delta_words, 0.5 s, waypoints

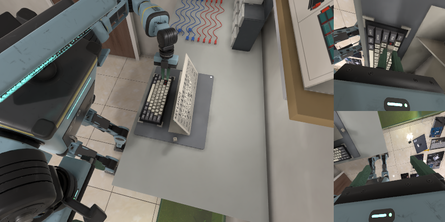R -188 435 16, 0 100 0, -24 0 -97, 110. L -18 699 578, -6 97 -25, 97 0 -23, 14. Base. Camera 770, -1 88 47, 100 1 0

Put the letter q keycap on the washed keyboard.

L down 11 near 2 tipright 1 close 5
